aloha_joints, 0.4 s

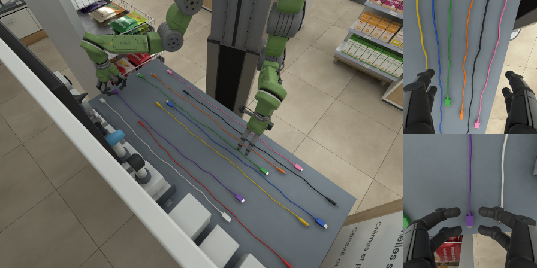R joints 44 -10 28 87 131 133 109, 337 -448 38, 0 0 -100, 92 -39 0, 29, tips 18 -22 131, 18 22 130, -18 22 131, -18 -22 131. L joints 9 -6 -7 128 113 156 89, 350 238 69, 0 0 -100, -96 26 0, 126, tips 18 74 147, 18 -74 147, -18 -74 147, -18 74 147. Torso joints 833. Base. Camera 843 216 821, -48 -20 -85, -39 92 1
[0.151, -0.099, -0.120, 2.241, 1.974, 2.724, 1.555, 1.00, 0.018, 0.074, 0.147, 0.018, -0.074, 0.147, -0.018, -0.074, 0.147, -0.018, 0.074, 0.147, 0.775, -0.183, 0.494, 1.524, 2.284, 2.328, 1.907, 0.23, 0.018, -0.022, 0.131, 0.018, 0.022, 0.130, -0.018, 0.022, 0.131, -0.018, -0.022, 0.131, 0.833, 0.000, 0.000, 0.000]

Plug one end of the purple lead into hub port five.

[0.152, -0.099, -0.120, 2.241, 1.974, 2.724, 1.555, 1.00, 0.018, 0.074, 0.147, 0.018, -0.074, 0.147, -0.018, -0.074, 0.147, -0.018, 0.074, 0.147, 0.776, -0.147, 0.389, 1.493, 2.394, 2.155, 2.017, 0.17, 0.018, -0.018, 0.131, 0.018, 0.017, 0.130, -0.018, 0.017, 0.131, -0.018, -0.017, 0.131, 0.833, 0.000, 0.000, 0.000]
